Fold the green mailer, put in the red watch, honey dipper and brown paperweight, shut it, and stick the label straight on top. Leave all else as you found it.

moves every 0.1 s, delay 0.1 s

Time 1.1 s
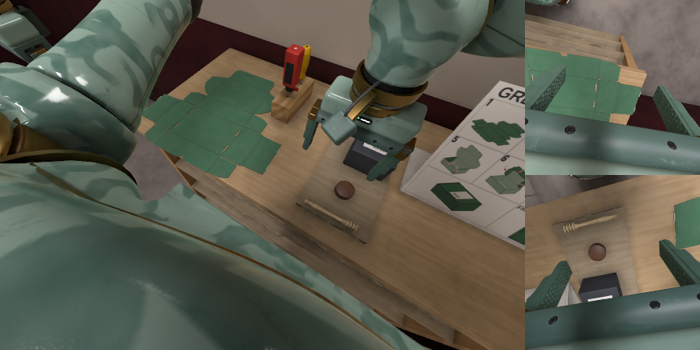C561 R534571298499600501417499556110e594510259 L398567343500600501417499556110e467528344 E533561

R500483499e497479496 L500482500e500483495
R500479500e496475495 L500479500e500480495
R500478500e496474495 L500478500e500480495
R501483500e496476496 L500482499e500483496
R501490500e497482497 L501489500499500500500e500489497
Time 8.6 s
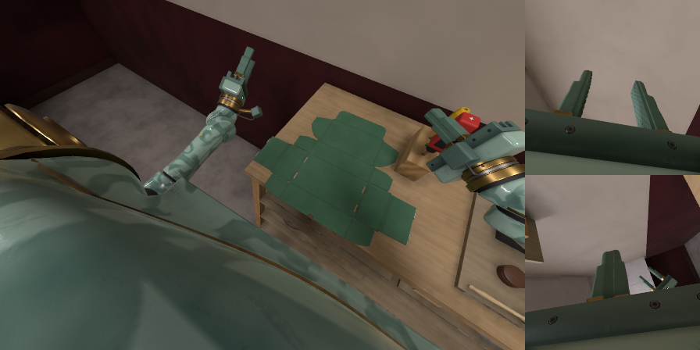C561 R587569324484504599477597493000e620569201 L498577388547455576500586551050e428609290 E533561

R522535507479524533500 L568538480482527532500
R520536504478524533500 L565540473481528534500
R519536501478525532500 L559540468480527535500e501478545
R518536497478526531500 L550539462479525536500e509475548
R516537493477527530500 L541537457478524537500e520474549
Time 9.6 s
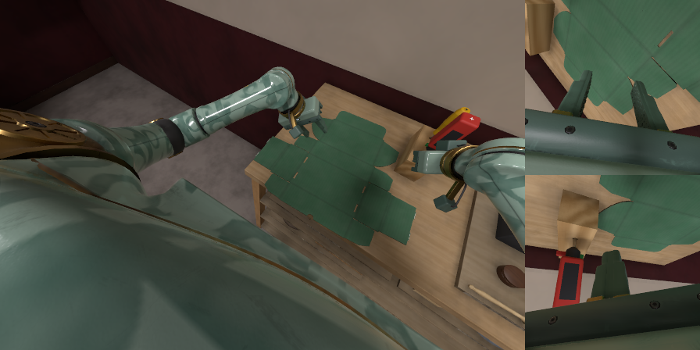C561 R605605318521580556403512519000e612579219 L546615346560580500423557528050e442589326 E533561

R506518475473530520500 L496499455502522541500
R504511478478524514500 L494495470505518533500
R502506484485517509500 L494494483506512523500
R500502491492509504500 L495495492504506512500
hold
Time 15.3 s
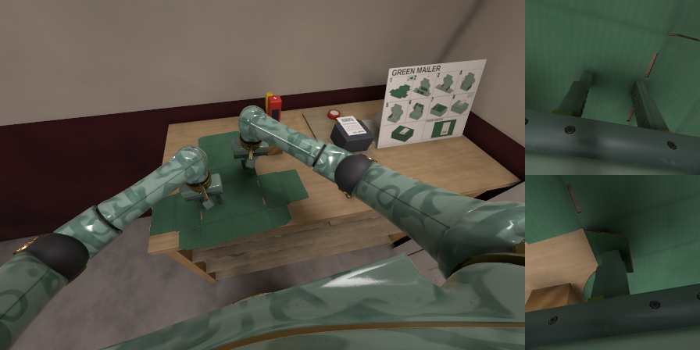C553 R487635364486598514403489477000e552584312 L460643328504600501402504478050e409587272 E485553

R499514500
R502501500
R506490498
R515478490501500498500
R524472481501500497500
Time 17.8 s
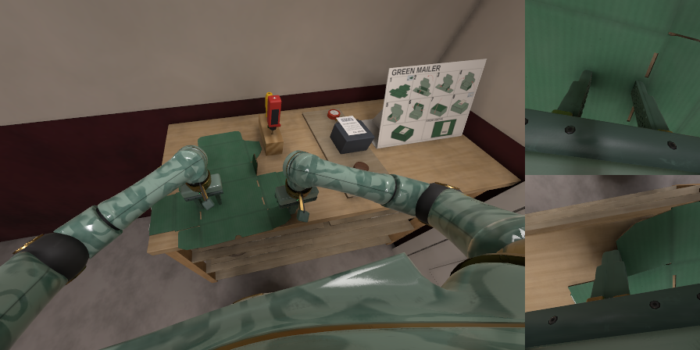C553 R524639320501600500403501477000e592589298 L459643327503600501402503478050e409587272 E485553

R481479497
R477481496
R473485495
R470491494
R468499494500500503500e475508503
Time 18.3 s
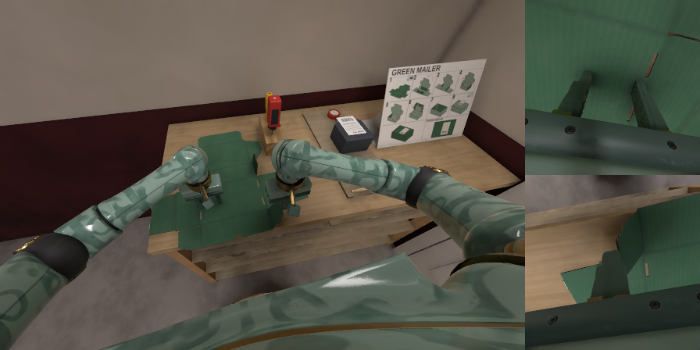C553 R516628318500600499403500477000e585584306 L459643328503600501402503478050e409587272 E485553

R468505493499500505500e477514496
R472512493499500507500e483519490
R475520494499500507500e488522485
R482526496499500507500
R488526497499500506500
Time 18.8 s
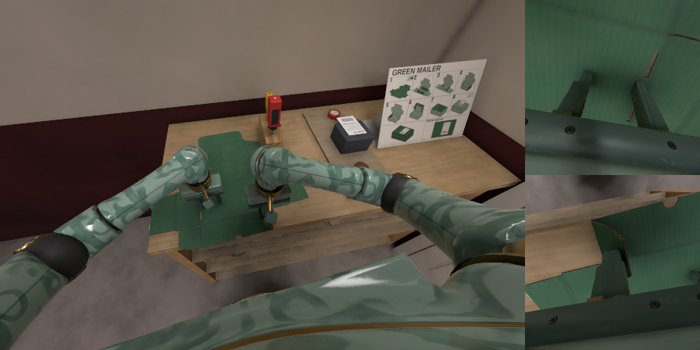C553 R501633315492600498403492477000e575591304 L460643327503600501402503478050e409587272 E485553

R495521498499500504500
R499513501
R502500503500500501500
R505488507500500500500 L501506499
R508478519500500498500 L501502499
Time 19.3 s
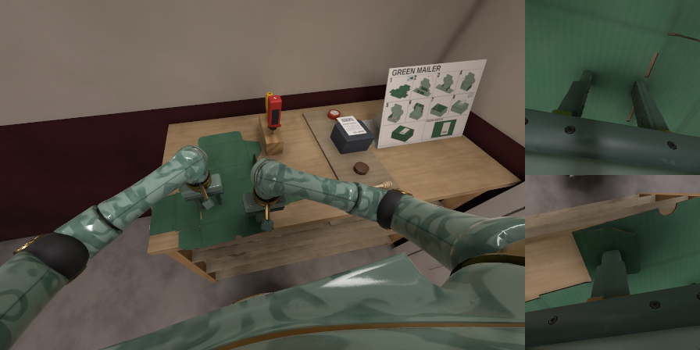C553 R498641314486599497404486477000e575596298 L460643328503600501402503478050e409587272 E485553

R509473530501499497510 L501496500500500498497
R507475534502493496509e495481519 L498488501e496499498
R502481530503485496519e489486515 L493480502501500499492
R492487520504473498500e484493510 L485476504502500500500
R485492512504463501520e482498505 L477474507504500501489
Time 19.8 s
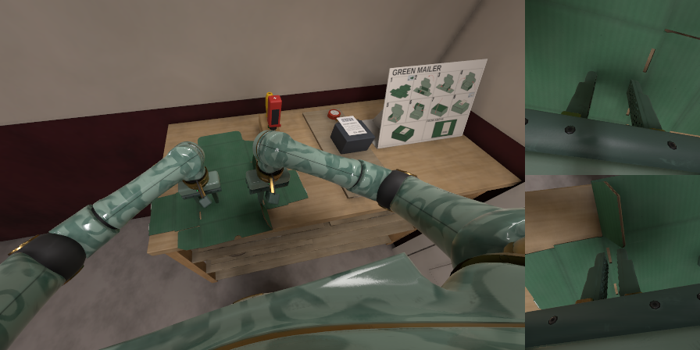C553 R502629327491600498406491467027e574588306 L458638327504600501402505479039e408586272 E485553

R481494508504458502500e482501502 L470475509504500502500
R481493507504457503520e481501502 L466476510504500503489
R481493507505457503500e481501502 L465478511504499503500
R481493507505458503519e481501502 L464479511505499503492
R481493507504458503500e480500501 L466479511505500503500
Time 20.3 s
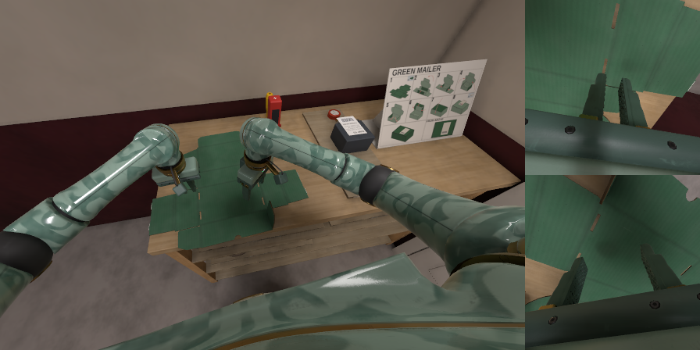C553 R493625332489599498451493413067e564588309 L443626333501600509402503478017e398580270 E485553

R481493506504458503514 L467480510504500503491
R484494506504462502500 L471482508504500502500
R487496505503470502500 L475485507503500502500
R492497503502482501500 L485491504
hold
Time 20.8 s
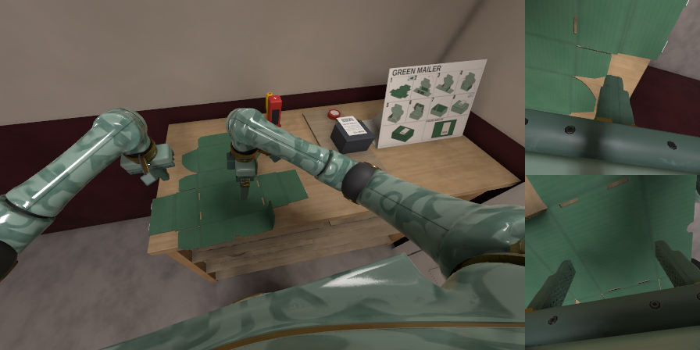C553 R484622336487599496518498402100e555587310 L428617338497599516402500478000e391574268 E485553

hold
hold
hold
R499509499 L498512504
R498520499 L496526509
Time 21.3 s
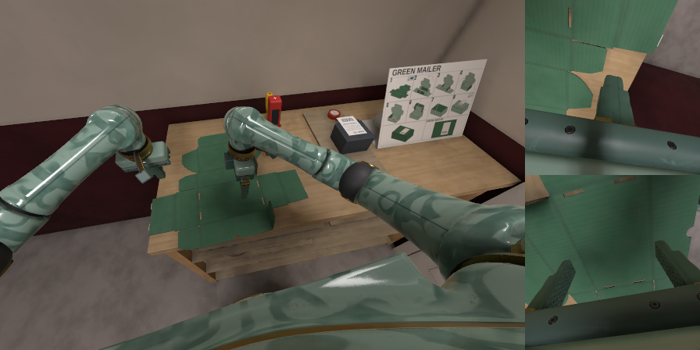C553 R483622336487599496523500403100e554587310 L426616339496599517402500478000e390574268 E485553

R496531498 L494539514
R496537498e494519483 L493544516
R497536499 L493545514
R498529499 L495539511
R499520500 L499529506
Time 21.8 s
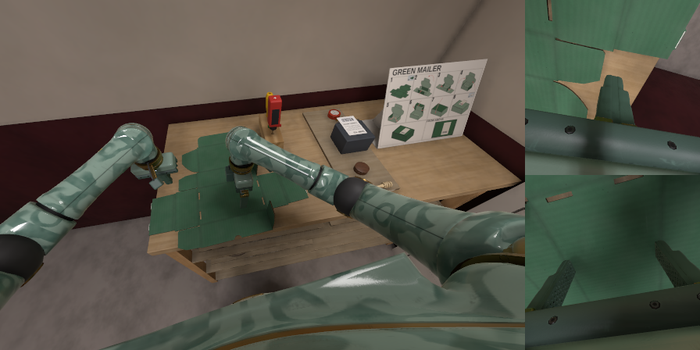C553 R482637336487599496523499403100e552594303 L424635345497599516402500478000e397581269 E485553

R500514499 L502519503
R500507499 L507509502
L511502503
L510498503
L507495502
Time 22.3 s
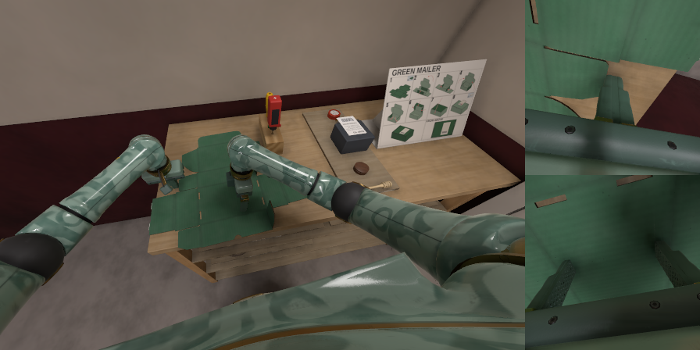C553 R482643336487599497523500403100e551595302 L425643348496599516402499478000e402583271 E485553

L506488501
L507482501
L510478502
L514478504
L520479505
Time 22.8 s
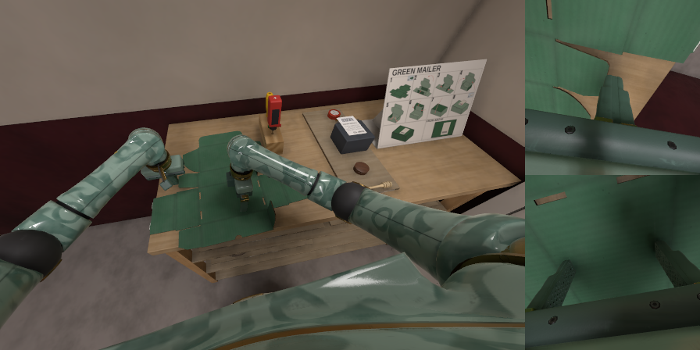C553 R482643336488599497523500403100e551595302 L427637348495599517402499478000e401581272 E485553

L524481506
L528486507
L530492508
L530497508501500497500
L530503508502500495500
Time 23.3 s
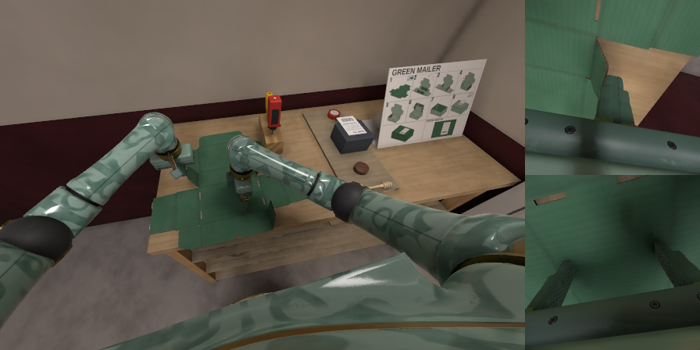C553 R481643336487599497523500403100e551595302 L438628351496599516402500478000e406579277 E485553

L528513507502500494500
L524520506502500493500
L518526505502500493500
L510527503502500494500
L504522501
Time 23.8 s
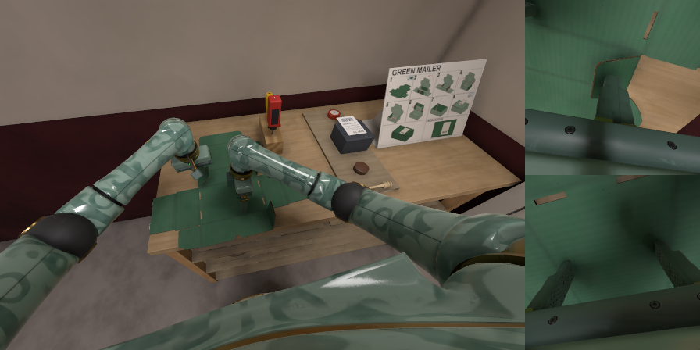C553 R481643336487599497523500403100e551595302 L451635354506598519403510478000e414582278 E485553

L500514500
L498501498
L495490495
L491479485500500501500
L489472473499500502500
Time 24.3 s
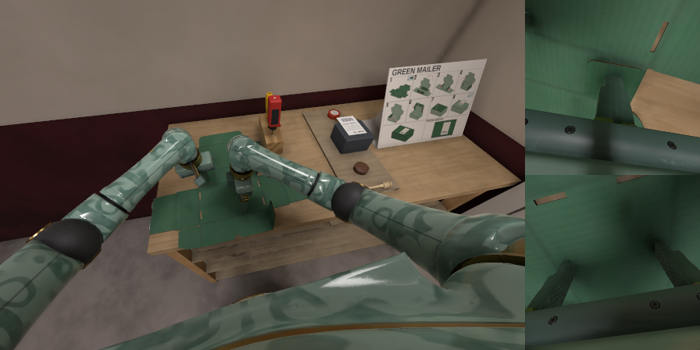C553 R481643336487599497523500403100e551595302 L452639353509598520403513478000e414584277 E485553

L487476460497500504500
L486484452495500505500
L485495447493501504500
L483502445491501503500
L483506443490500502500
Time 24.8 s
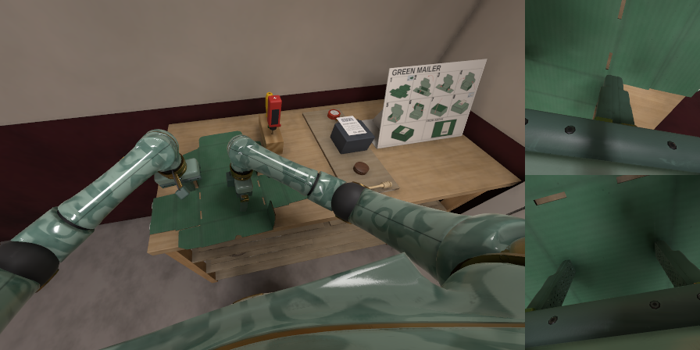C553 R481643336487599497523500403100e551595302 L445630333503599516403506478000e398584267 E485553

L483506444490500501500
L484511446491500501500
L485516449493500501500
L489522459
L493525471
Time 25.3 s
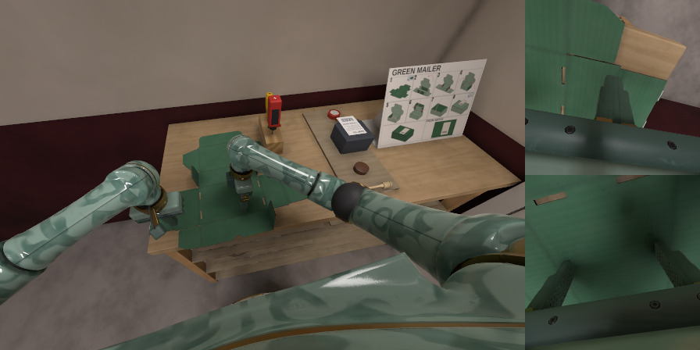C553 R482643336487599497523500403100e551595302 L436634305500600502402501478000e385583252 E485553

L498522485
L501516495
L507509502
L511502503
L510498503
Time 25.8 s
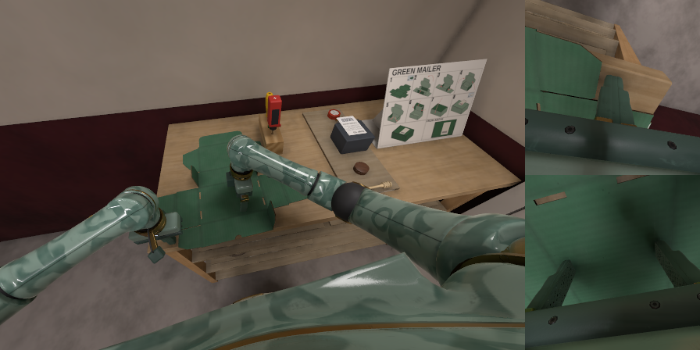C553 R482643336487599497523500403100e551595302 L435643298500600501402500478000e384587245 E485553

L505495503
L504488503
L505482503
L509478504
L513477505
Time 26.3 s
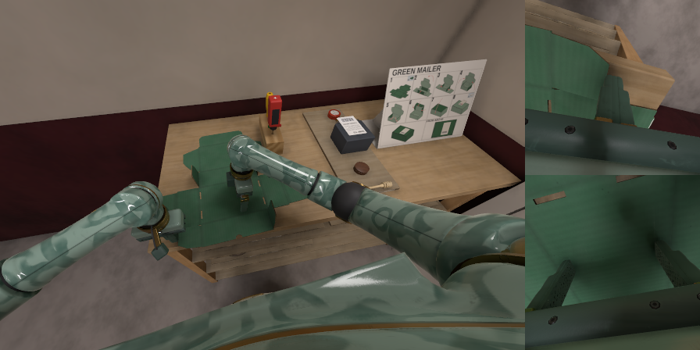C553 R482643336488599497523500403100e551595302 L438639298499600500402499478000e385585248 E485553

L518478506
L523481508
L527486509
L530492509e518503520
L530498509501500497500e519508515
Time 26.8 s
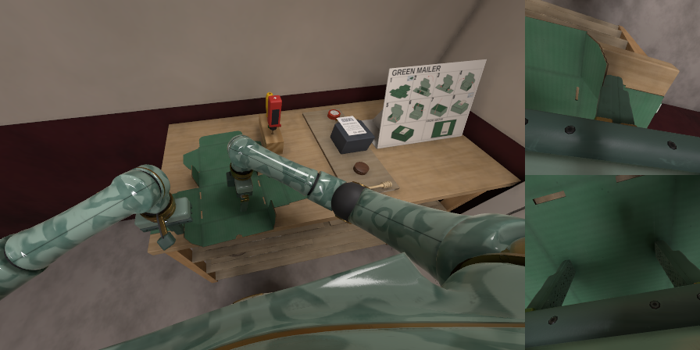C553 R482643336488599497523500403100e551595302 L446629300499600500402499478000e387581258 E485553

L530503508502500495500e518512509
L528513507502500493500e518517501
L524521506502500493500e517521493
L517526504502500493500e514522487
L510527503502501494500e510520484
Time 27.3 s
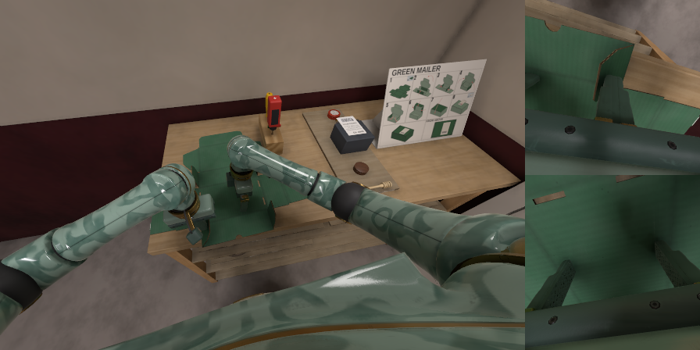C553 R481643336487599497523500403100e551595302 L461633303508600502403508478000e397588261 E485553

L504522501
L500514500
L497500501500500499500
L493488502500501500510
L487475503500506502509
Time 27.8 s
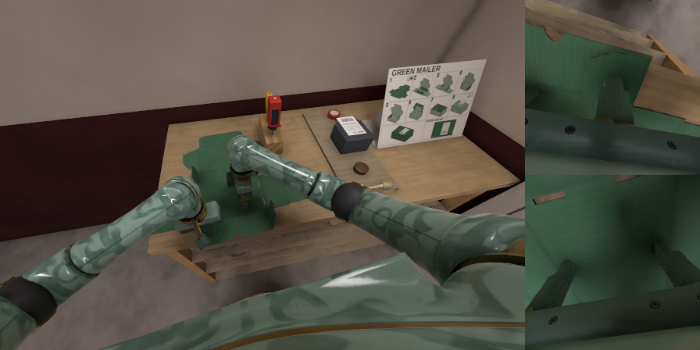C553 R481643336487599497523500403100e551595302 L464641304514599503403514479000e399594256 E485553

R499504499 L484467502500514504523
R499501499 L483464498499523507500
R499497499 L484467492499531510517
R496493498 L489476492499535508500e494483512
R492490497500500501500 L494486493499536505513e498493505
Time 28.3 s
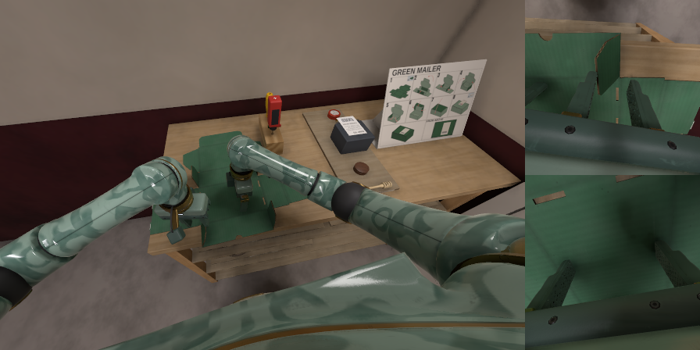C553 R482643336487599497523500403100e551595302 L456626303505600501401505509040e393583263 E485553

R484492495 L497494495499536502500e501501500
R478497494 L498498497500536501512
R476501494 L500501497500535500500
R479502495 L500501498499535501513
R488505496 L501500497499535501500e504508497
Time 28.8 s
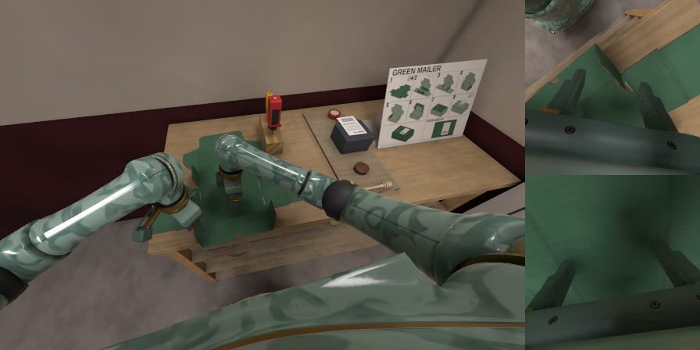C553 R473640334487599496523499403100e544593302 L454622301501600500426500567065e393583263 E485553

R496508498 L500500498499535500508
R500509500 L501500497499531500500
R500507500 L500500498500525500500
L500500499500515500500
hold
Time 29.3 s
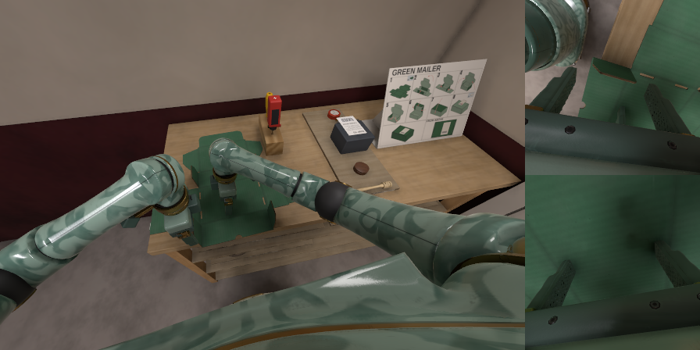C553 R470643333486599497523500403100e541593302 L454622300500600500474500597086e394586262 E485553

hold
hold
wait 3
L499500501
hold
hold
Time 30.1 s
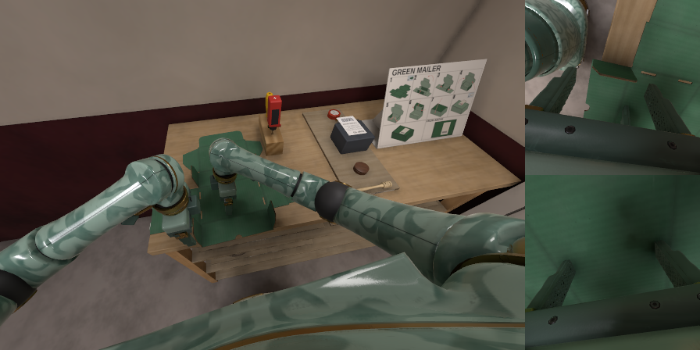C553 R470643333487599497523500403100e541593302 L454623300500600500478500598086e395586262 E485553

hold
L501520501e510518488
L502539501e518532478
L502545499e519533474
L500538499501501500478
L500523500
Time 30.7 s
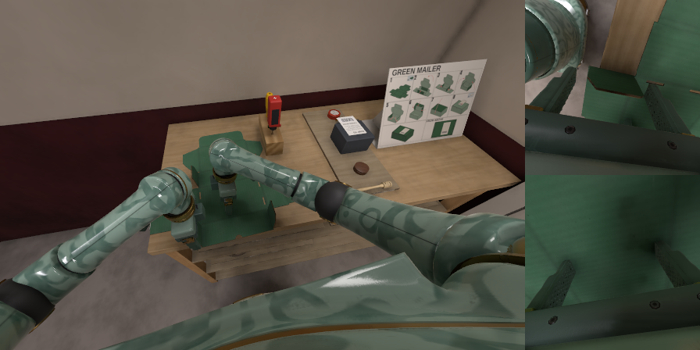C553 R470643333487599497523500403100e541593302 L455634300501600499478501598086e400595255 E485553

L500509500
hold
L500502499498500500500
L499500500490500498500
L499497502482499496500
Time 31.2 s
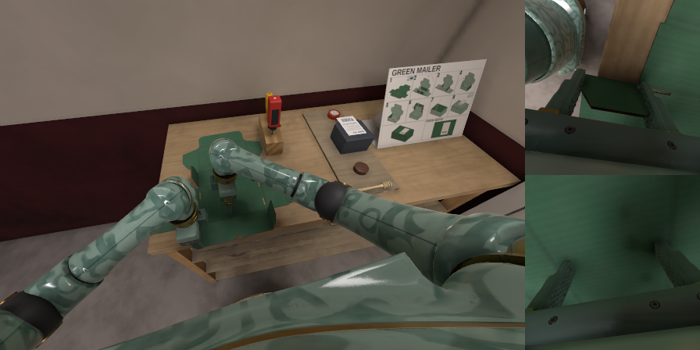C553 R470643333487599497523500403100e541593302 L455640301501600500479501598066e402598252 E485553

L499494504477499494500
L500493506477499494500
L500493506477500494500
L499493507479500494512
L498493509490499497500
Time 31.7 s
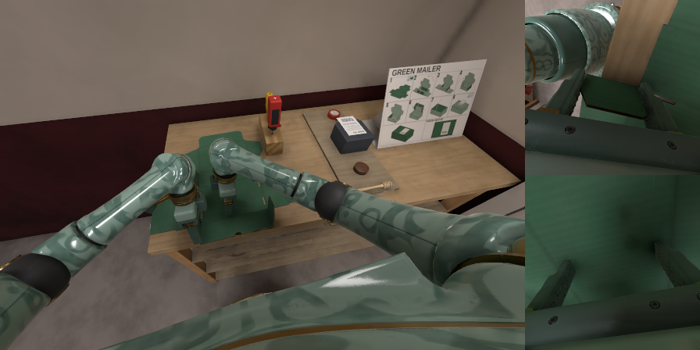C553 R470643333487599497523500403100e541593302 L454637302508592463480538590066e403589266 E485553

L498493512503499500500
L498488514513500503500e491494499
L497482516518500504500
R501506498 L496479518521500505500
L496478521521500505500
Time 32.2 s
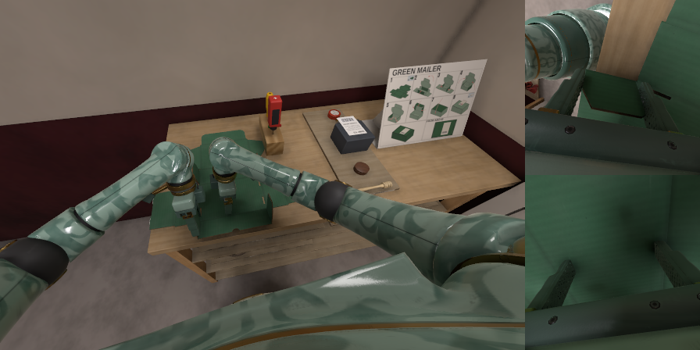C553 R470642334487599497523500403100e541593302 L454634306508594466480535592072e402585269 E485553

L496484519519500505500
L494487520517500504500
L494492522513500503500
L493497523508500503500e506504501
L493502524504500502500e510505503
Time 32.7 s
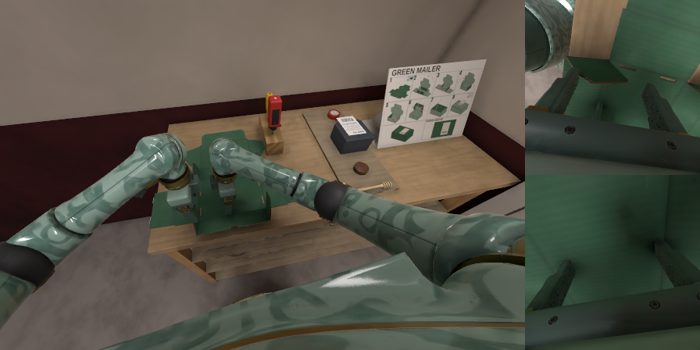C553 R470643334486599497523500403100e541593302 L452625316502600496479504598079e399584269 E485553

L493507523502500501495
L493512521502500501500
L494515516
L495515509
L497514503
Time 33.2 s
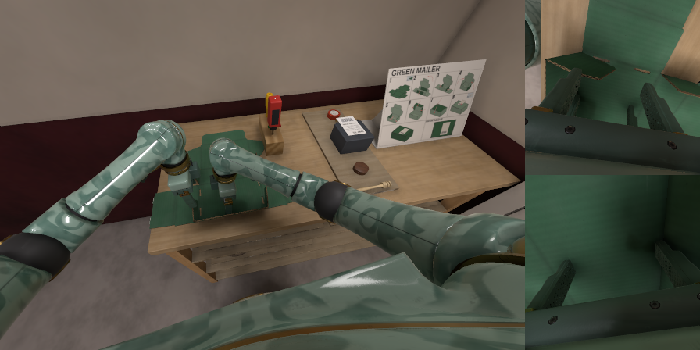C553 R469643334486599497523500403100e540593302 L449624327501600498478502598074e404583272 E485553

L498513499
hold
R501505499500500500484 L499512497
L500508498502503501500
R501506499500500500486 L501504498502505501500
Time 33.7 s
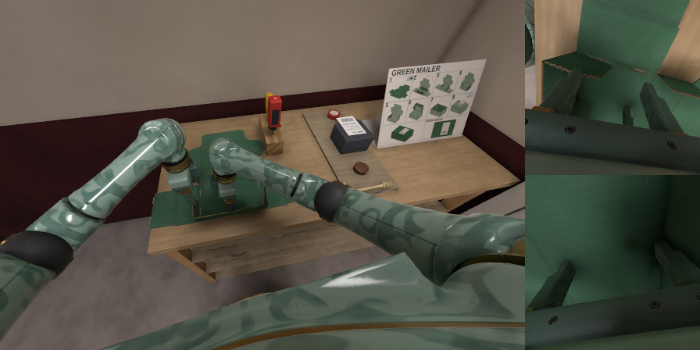C553 R469643334486599497523500403092e540593302 L449624328501600498478502598074e404583273 E485553

L500503500
L499504503502502501500
L498505506
L497507508
L497508509
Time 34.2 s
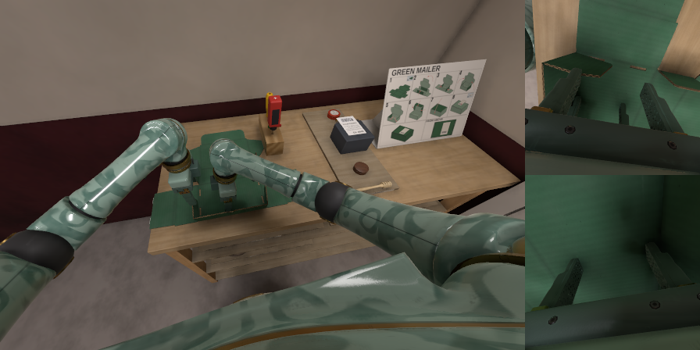C553 R470643333486599497523500403079e541594302 L449624329500600499483501599074e405583273 E485553

L498510508
L498510507
L498510505
L499509502
hold
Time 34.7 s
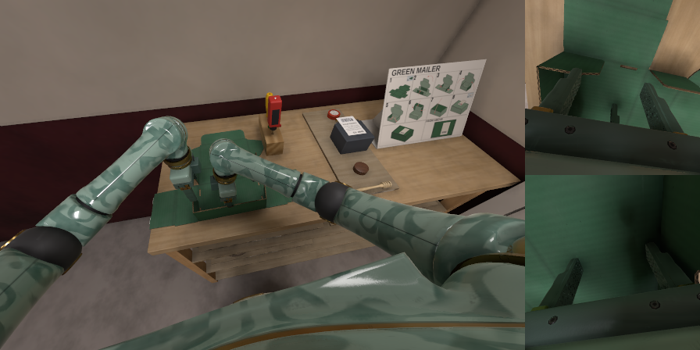C553 R469643333486599497523500403079e541594302 L448626333500600499483501599074e407584274 E485553

hold
R500484505500502500500
R499463508500504500511
R498447508 L500507498
R500448502500501500523
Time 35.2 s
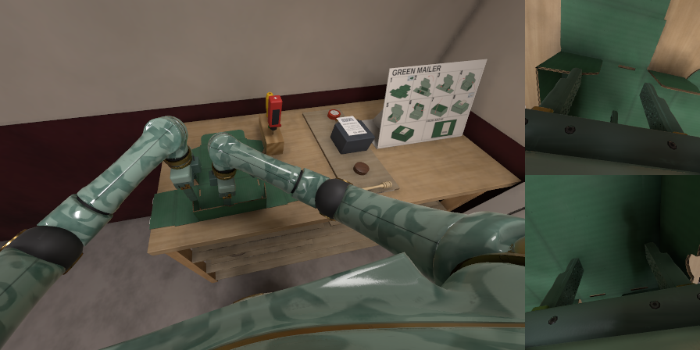C553 R470636334486599497520500402087e541591303 L448626333500600499483501599074e408583274 E485553

R503464489
R505487479e507503500
R504517482e505515489
R501539492e501520483
R499548501e498518482
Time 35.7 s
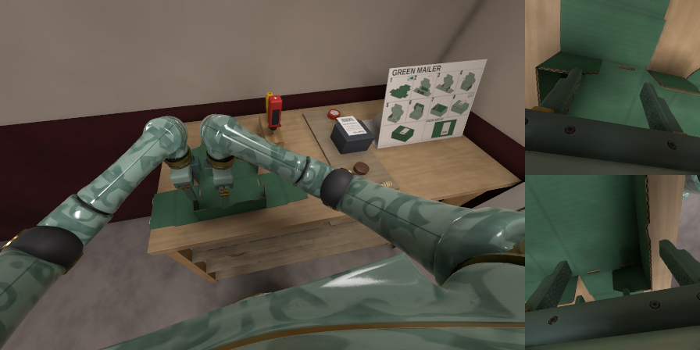C553 R471624330486599497519500402110e543589306 L448626334500600499483501599074e408584274 E485553

R498546504
R499534505
R499522503 L500505497501500500505
R499510502 L500499495
L499493496500500500504
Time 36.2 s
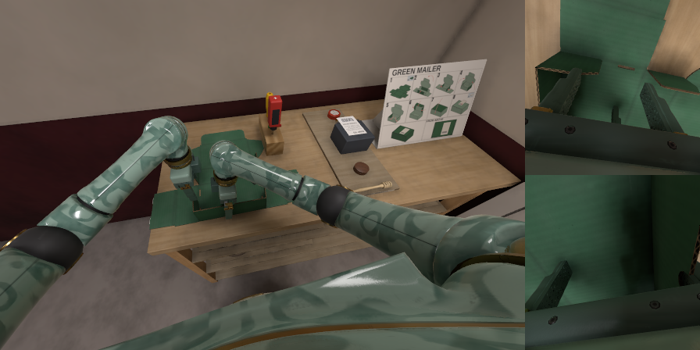C553 R470643331486599497519500402110e542595300 L448626334500600500483500598078e408583274 E485553

L495491511e503496506
L492492528e513492514
L491497540e522489520
L490500545500500500504
L491501543
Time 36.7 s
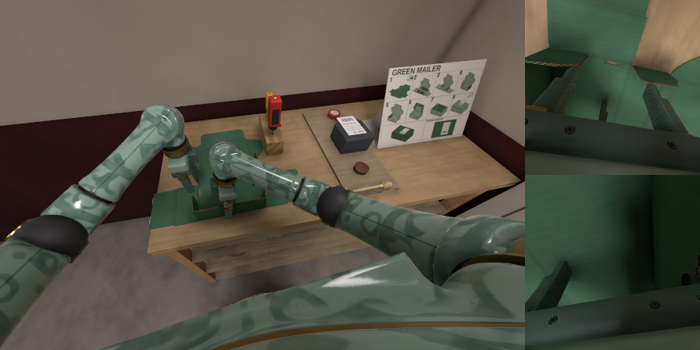C553 R470643331486599499519502402110e542596300 L446623342500600499483501598082e412580279 E485553

L493503537501500500500
R501505500 L495517522
L497532509
L498541501
L499539500501500500478
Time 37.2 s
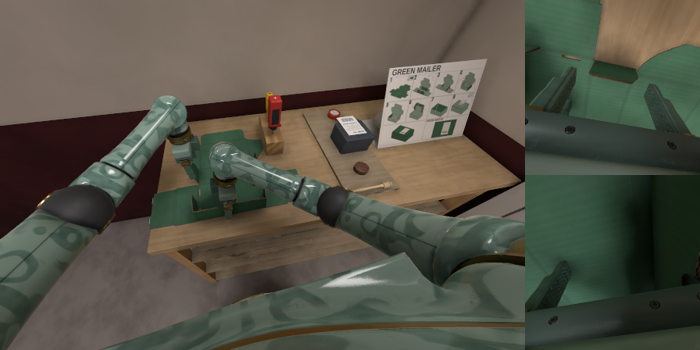C553 R470643331486599499519502402110e542596300 L443629357500600499483501598086e423573287 E485553

L500526500
L500510501
hold
hold
L500503497500498500500
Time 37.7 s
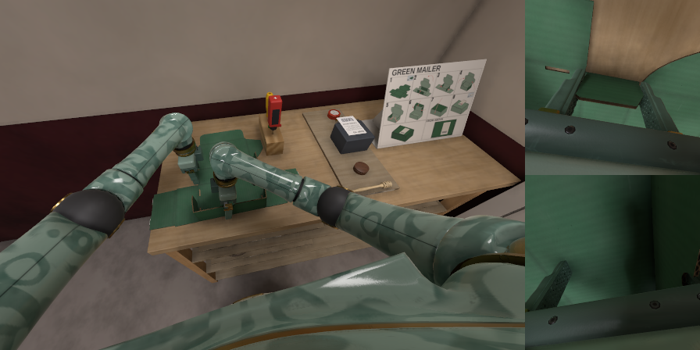C553 R470643331486599499519502402110e542596300 L443639357500600501483499598066e426575287 E485553

L499503495500495500500
L499502494502495501500
L499501494505496501500
L500498494511498503500
L500497494517499505500
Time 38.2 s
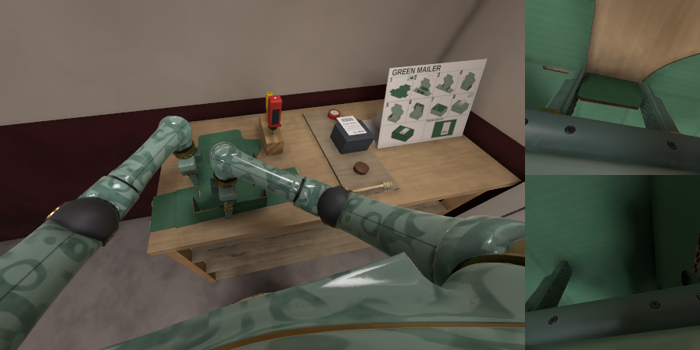C553 R470643331486599499519502402110e542596300 L443639356499600505477494597066e422579283 E485553

L501496494520500506500
L501496494520500505500
L502496494520500505500
L502496493518501505512
L503496491508501502500
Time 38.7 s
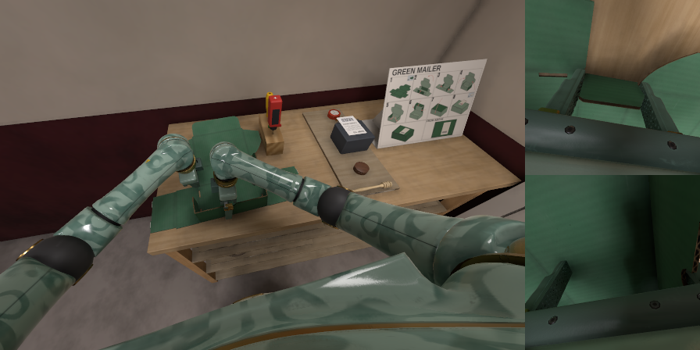C553 R470643331486599499520502402110e542596300 L443637354490591539477459589066e410589270 E485553

L504495489496500499500
L505490487487499496500
L506486485482500494500
L506485483479500494500
L506486481478500494500
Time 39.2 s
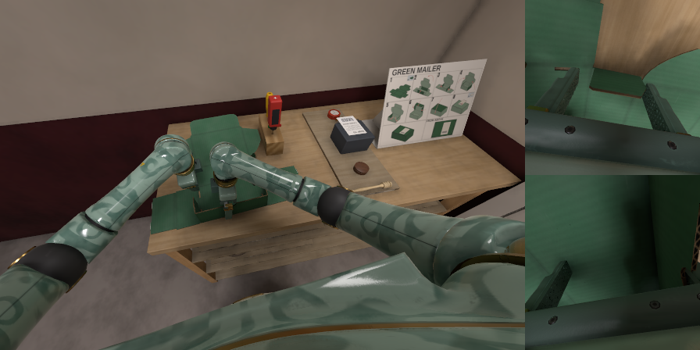C553 R470643331486599499520502402110e542596300 L444632349492594534477465591079e408589270 E485553

L506488480479499494500
L507489479482499494500
L507494478486500496500
L506498477491500498500
L506503477494500499500
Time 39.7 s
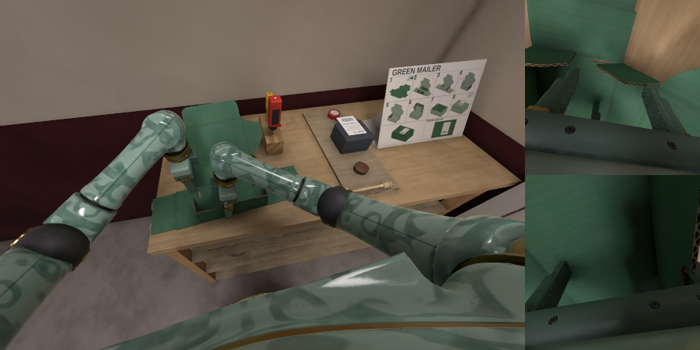C553 R470643331486599499520502402110e542596300 L446624340499600505475495597079e410584276 E485553

L506507477496500499495
L506510479
L505511482498500499494
L503510490
L501507496498500499490
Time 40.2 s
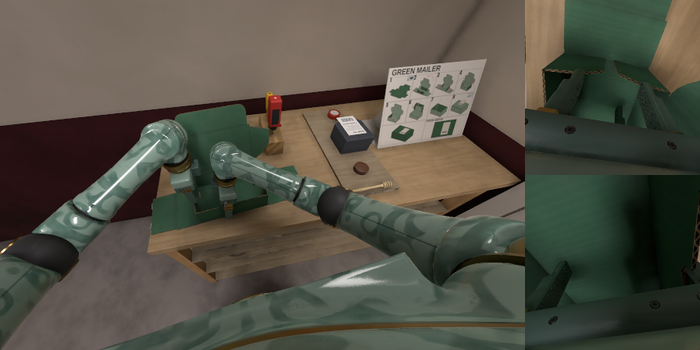C553 R470643332486599499520502402110e542596300 L449625329500600502475498597068e406585272 E485553

L503507498
L503505500
L503506500
L502506500
hold
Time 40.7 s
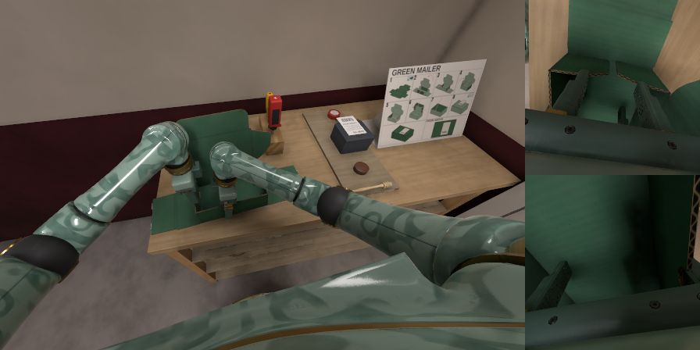C553 R470643332486599499520502402110e542596300 L450626329500600501475499597057e406586272 E485553

hold
R502499499498498499500
R503491498498495499500
R503478497498494499500
R503467498498495500500
